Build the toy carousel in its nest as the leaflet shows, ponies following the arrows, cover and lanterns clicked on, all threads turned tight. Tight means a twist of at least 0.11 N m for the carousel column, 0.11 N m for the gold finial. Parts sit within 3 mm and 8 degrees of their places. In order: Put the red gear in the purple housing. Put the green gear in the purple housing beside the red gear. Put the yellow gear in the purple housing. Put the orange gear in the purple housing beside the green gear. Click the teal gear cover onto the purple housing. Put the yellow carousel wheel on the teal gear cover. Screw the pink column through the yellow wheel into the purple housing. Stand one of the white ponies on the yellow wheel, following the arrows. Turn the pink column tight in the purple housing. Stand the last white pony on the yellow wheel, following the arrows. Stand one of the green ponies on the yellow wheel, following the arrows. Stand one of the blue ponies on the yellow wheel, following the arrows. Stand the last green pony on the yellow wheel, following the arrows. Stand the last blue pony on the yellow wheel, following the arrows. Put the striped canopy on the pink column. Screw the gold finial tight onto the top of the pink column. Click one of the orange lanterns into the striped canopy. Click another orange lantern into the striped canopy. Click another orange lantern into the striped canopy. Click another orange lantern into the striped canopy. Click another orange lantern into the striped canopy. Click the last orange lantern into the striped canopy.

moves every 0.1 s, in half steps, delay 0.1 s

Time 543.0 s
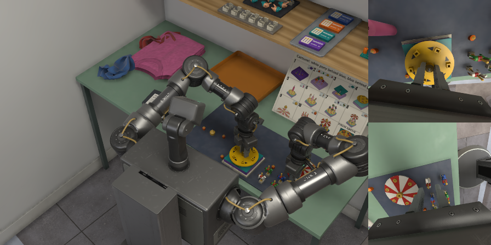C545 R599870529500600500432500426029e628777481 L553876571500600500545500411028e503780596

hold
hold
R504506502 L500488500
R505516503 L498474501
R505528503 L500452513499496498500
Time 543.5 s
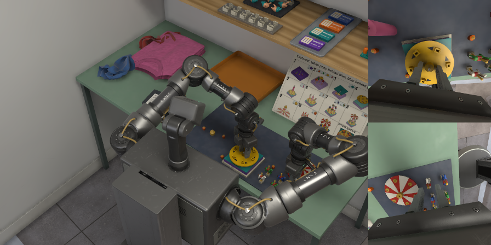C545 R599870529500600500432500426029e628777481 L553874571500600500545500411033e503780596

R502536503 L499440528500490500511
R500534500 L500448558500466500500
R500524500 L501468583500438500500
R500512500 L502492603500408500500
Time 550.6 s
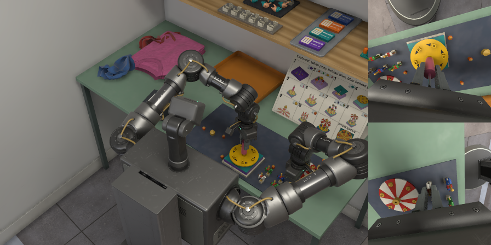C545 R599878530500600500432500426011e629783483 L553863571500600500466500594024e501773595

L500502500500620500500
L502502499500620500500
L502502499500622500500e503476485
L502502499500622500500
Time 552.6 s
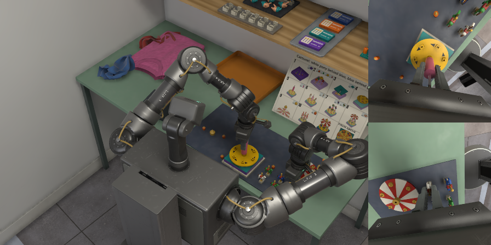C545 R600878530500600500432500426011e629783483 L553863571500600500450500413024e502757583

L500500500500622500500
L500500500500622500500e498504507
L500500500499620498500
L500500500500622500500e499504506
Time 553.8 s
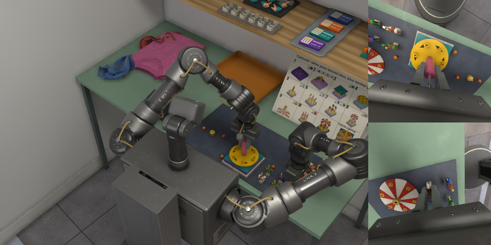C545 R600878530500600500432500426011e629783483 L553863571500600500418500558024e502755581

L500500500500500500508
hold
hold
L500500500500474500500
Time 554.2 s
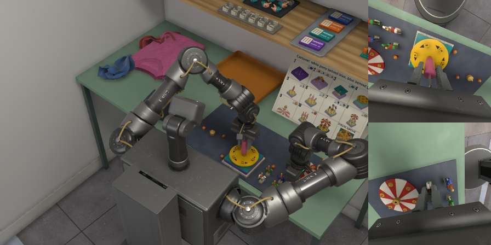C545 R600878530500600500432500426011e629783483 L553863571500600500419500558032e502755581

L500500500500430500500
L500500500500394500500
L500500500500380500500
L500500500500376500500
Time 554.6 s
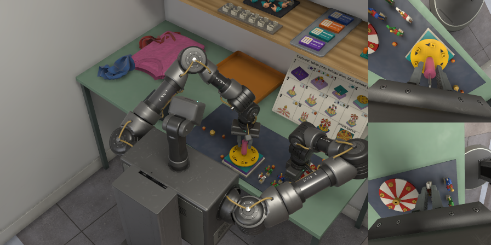C545 R600878530500600500432500426011e629783483 L553863571500600500401500513032e502757583

L500500500500376500500e495520519
L500500500500376500500
L500500500500376500500
L500500500500374500500
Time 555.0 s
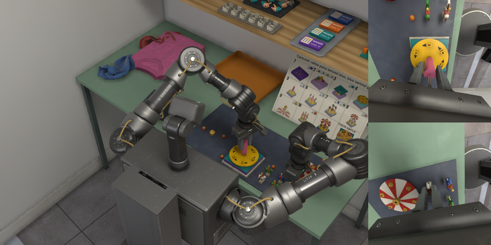C545 R600878530500600500432500426011e629783483 L553863571500600500423500436032e501761587

L500500500502376499500
L500502500500378500500
L500500500500378500500e500520513
L498500501500376500500
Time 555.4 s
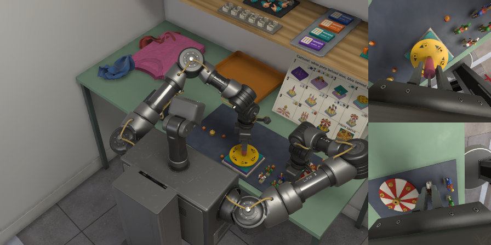C545 R600878530500600500432500426011e629783483 L553863571500600500496500400032e500767592

L499500498500374500500
L499500498500376500500
L500500500500376500500
L500500500500376500500e502516506
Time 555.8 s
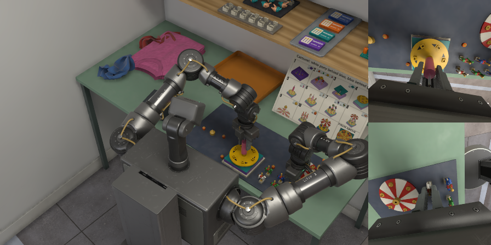C545 R600878530500600500432500426011e629783483 L553863571500600500572500430032e500771595

L500500500500376500500e503500498
L500500500500376500500
L500500500500376500500e502494496
L500500500498376501500e503496495
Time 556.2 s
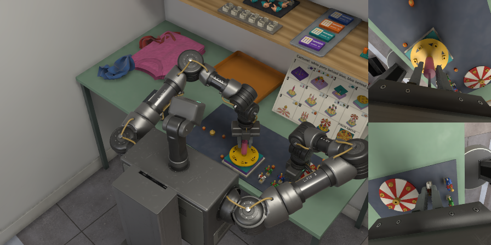C545 R600878530500600500432500426011e629783483 L553863571500600500600499506032e500773596

L500498500500378500500
L500500500500378500500e500502500
L498502501500376500500
L500500500500400500468e500504503
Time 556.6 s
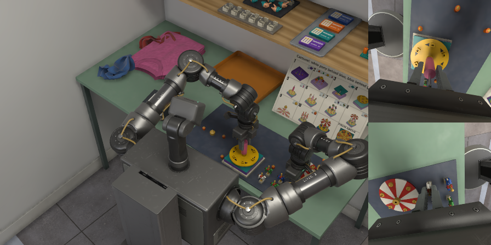C545 R600878530500600500432500426011e629783483 L553863571500600500563500577032e500773596

L499500498498444501500
L500498500
L500500500500498500500
L500500500500526500500
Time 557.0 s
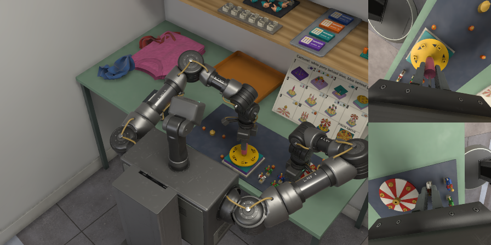C545 R600878530500600500432500426011e629783483 L553863571500600500533500595024e500774596

L500500500500570500500
L500500500500606500500e499476488
L500500500500620500500
L500500500500624500500
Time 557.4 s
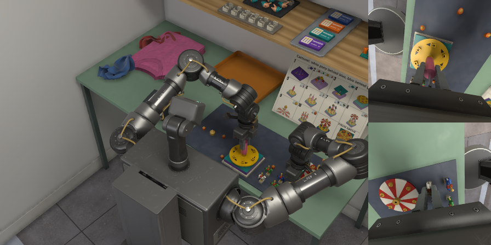C545 R599878530500600500432500426011e629783483 L553863571500600500573500568024e500772595

L500500500500624500500
L500500500500624500500e502472483
L500500500500626500500
L500500500500624500500
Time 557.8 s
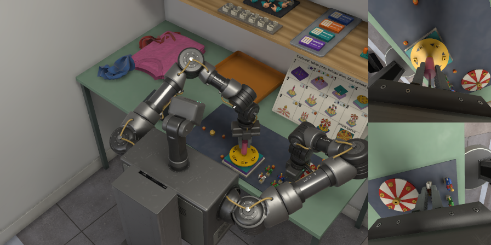C545 R599878530500600500432500426011e629783483 L553863571500600500600500492024e500768592

L500500500500626500500
L500500500500624500500e503474478
L500500500500624500500
L500500500500622500500
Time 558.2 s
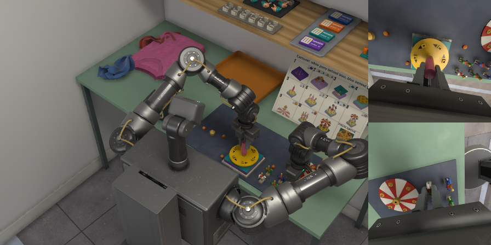C545 R599878530500600500432500426011e629783483 L553863571500600500561500421024e501763589

L500500500500624500500
L502500499500626500500e505474473
L502500499500624500500
L502500499500624500500e501490489
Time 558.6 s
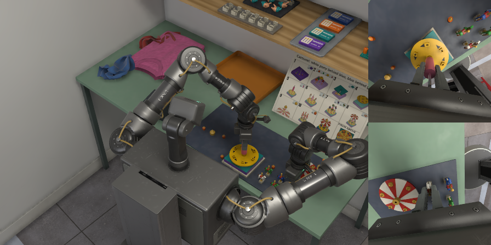C545 R599878530500600500432500426011e629783483 L553863571500600500483500402024e501758585

L502500499500624500500
L500500500499626498500e498502504
L500500500499624498500e498502507
L502500499500624500500e499506508
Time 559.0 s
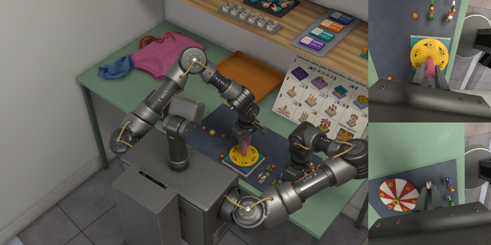C545 R600878530500600500432500426011e629783483 L553863571500600500415500447024e502756582

L502500499500624500500
L502500499499624498500
L502500499499624498500
L502500499500598500500
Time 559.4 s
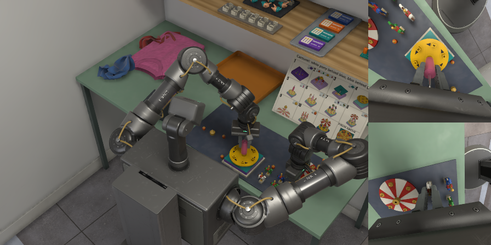C545 R599878530500600500432500426011e629783483 L553863571500600500404500527024e502756582

L500500500500554500500
L500500500500518500500
hold
hold
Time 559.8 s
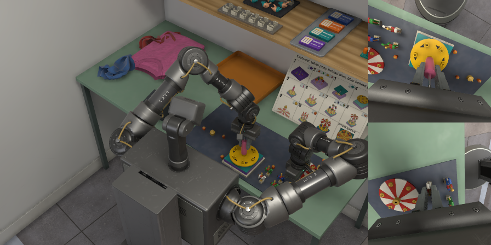C545 R600878530500600500432500426011e629783483 L553863571500600500418500558024e502754579

L499498498500500500510
L499498498500500500509
hold
hold
L500500500500492500500
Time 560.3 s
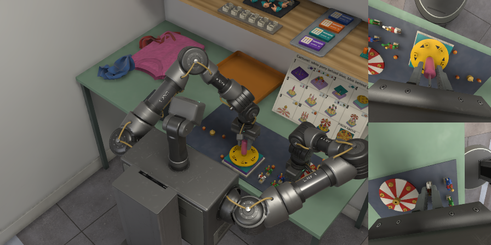C545 R600878530500600500432500426011e629783483 L553863571500600500418500558033e502754579

L501500502500454500500
L501500502500410500500
L500500500500384500500e495518522
L499500498500376500500
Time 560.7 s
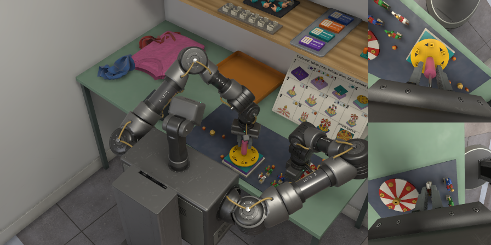C545 R600878530500600500432500426011e629783483 L553863571500600500403500523033e502755581

L499500498500376500500
L498502501500376500500
L500500503500376500500e496520521
L500500500500376500500
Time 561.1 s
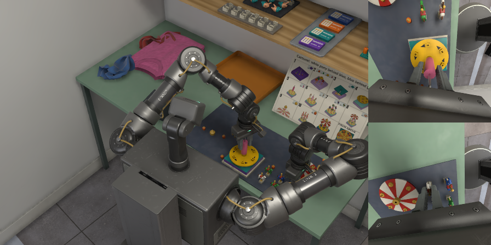C545 R600878530500600500432500426011e629783483 L553863571500600500417500444033e501760586

L500500500500376500500
L499500498500376500500
L500500500500378500500
L500500500500376500500e500518513
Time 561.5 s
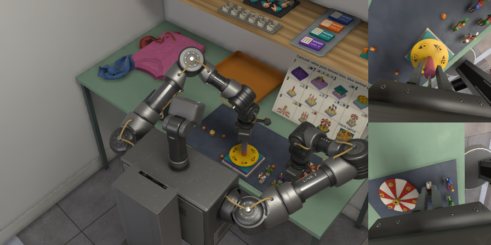C545 R600878530500600500432500426011e629783483 L553863571500600500487500401033e500764590

L500500500500376500500
L500500500501376502500
L500500500500378500500
L500502500500376500500
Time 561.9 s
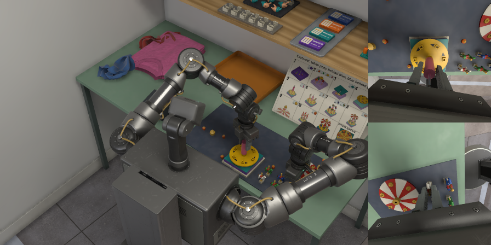C545 R600878530500600500432500426011e629783483 L553863571500600500564500423033e500768593

L500500500500376500500
L499500498500376500500e502516506
L500500500500376500500e502500499
L500500500500376500500
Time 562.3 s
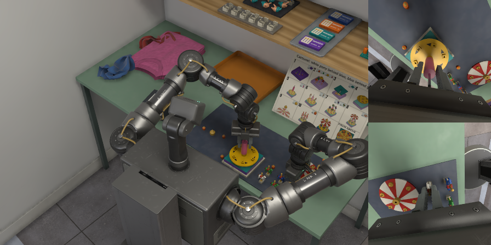C545 R600878530500600500432500426011e629783483 L553863571500600500600500495033e500773596

L500500500500376500500e500500500
L500500500500376500500e500496497
L500498500500376500500e502496496
L499500498498384501467e502494496
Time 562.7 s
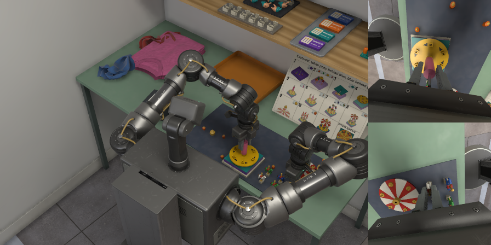C545 R600878530500600500432500426011e629783483 L553863571501600500571499571033e500773595

L500500500498422501500
hold
L500500500500494500500
hold
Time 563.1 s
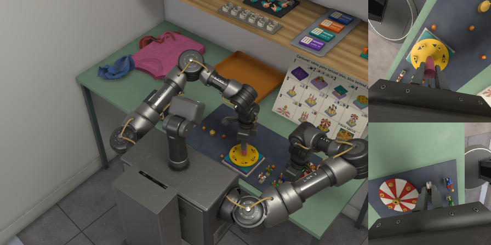C545 R600878530500600500432500426011e629783483 L553863571500600500533500594024e501772595

hold
L500500500500508500500
L500500500500546500500
L500500500500590500500
L500500500500618500500e499474486
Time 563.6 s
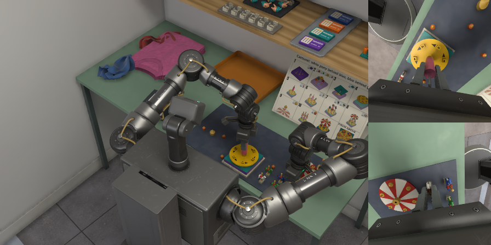C545 R600878530500600500432500426011e629783483 L553863571500600500542500591024e501772595

L500500500500624500500
L500500500500624500500
L500500500500624500500
L500500500500624500500e501472482
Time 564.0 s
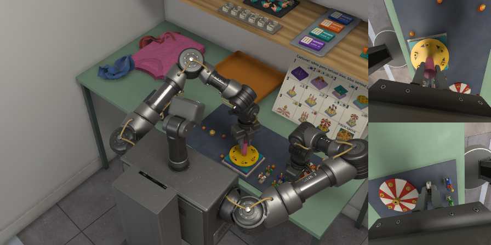C545 R599878530500600500432500426011e629783483 L553863571500600500594500533024e500768592

L500500500500624500500
L500500500500624500500
L500500500500624500500
L501500502500624500500e504474476
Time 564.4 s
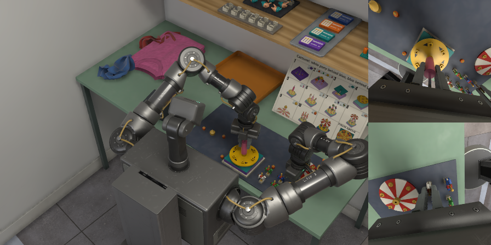C545 R599878530500600500432500426011e629783483 L553863571500600500588500452024e501763589

L501500502500624500500
L500500500500624500500
L502500499500624500500
L502500499500624500500e501490489
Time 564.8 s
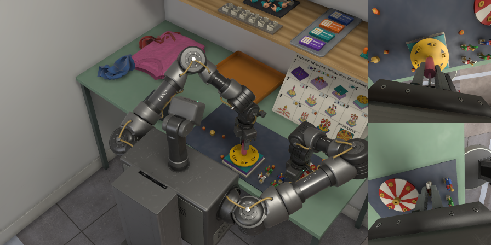C545 R599878530500600500432500426011e629783483 L553863571500600500524500403024e501758585

L502500499500624500500
L500500500499626498500e500502503
L500500500499626498500e500500503
L502500499500624500500e499504506
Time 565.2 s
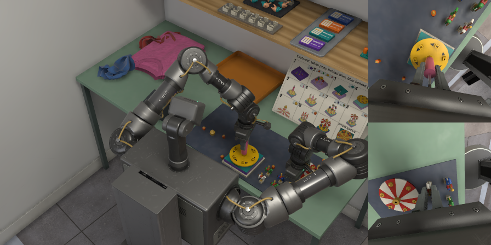C545 R599878530500600500432500426011e629783483 L553863571500600500444500417024e502757583

L502500499500624500500
L502500499500624500500e500504503
L502500499500626500500
L502500499500624500500
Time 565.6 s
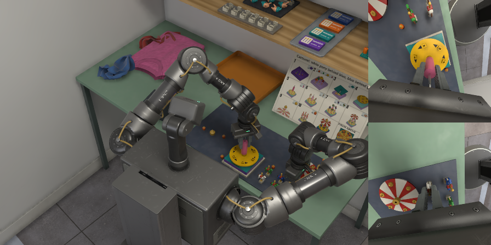C545 R599878530500600500432500426011e629783483 L553863571500600500401500485024e502757583

L499500498499618498500
L499500498500578500500
hold
hold
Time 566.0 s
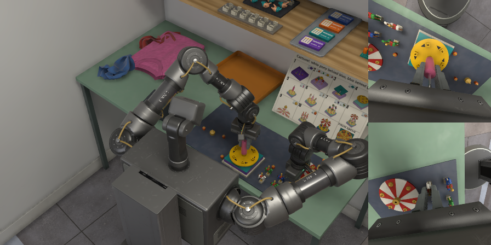C545 R599878530500600500432500426011e629783483 L553863571500600500417500555024e502754580

hold
L500500500500500500510
L500500500500500500509
hold
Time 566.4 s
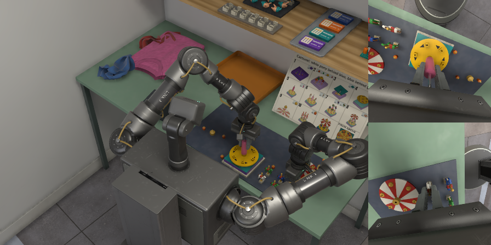C545 R600878530500600500432500426011e629783483 L553864571500600500418500558025e502754580

L500500500
L500500500500492500500
L500500500500454500500
L500500500500410500500
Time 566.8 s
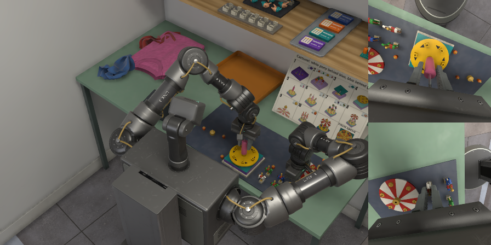C545 R600878530500600500432500426011e629783483 L553864571500600500418500557033e502755580

L500500500500384500500
L500500500500378500500e495518522
L500500500500376500500
L500498500500374500500
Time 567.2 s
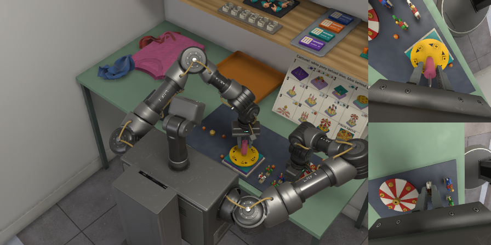C545 R600878530500600500432500426011e629783483 L553864571500600500400500493033e502758584

L500500500500374500500
L498500501500378500500
L500500500500378500500e498520517
L500500500500376500500
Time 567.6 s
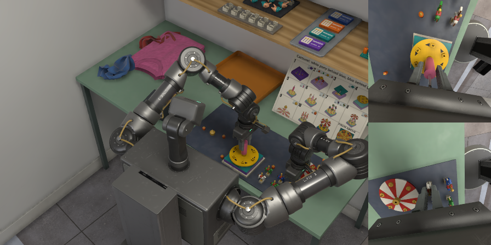C545 R600878530500600500432500426011e629783483 L553864571500600500439500421033e501763589

L499500498500374500500
L499500498500376500500
L500500500500378500500
L500500500501376502500e500522513
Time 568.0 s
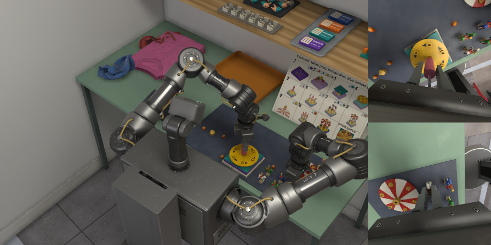C545 R600878530500600500432500426011e629783483 L553863571500600500517500402033e500767592

L500500500501376502500
L500500500500376500500
L500500500500378500500e500520510
L498500501500376500500e501506502
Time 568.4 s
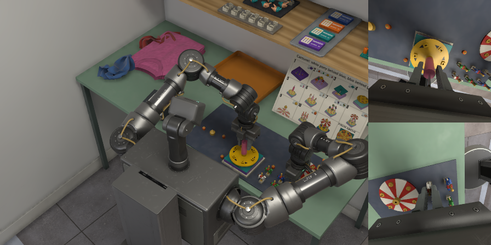C545 R600878530500600500432500426011e629783483 L553863571500600500585500447033e500772595

L500500500501376502500e502500499
L500500500500376500500e502500499
L500500500500376500500e500496497
L500500500500376500500
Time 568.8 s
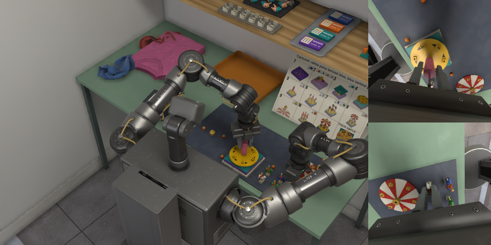C545 R600878530500600500432500426011e629783483 L553863571500600500596500526033e501773595

L500500500500376500500e500500500
L500500500500382500467e500498500
L500500500500424500500
L499500498500466500500
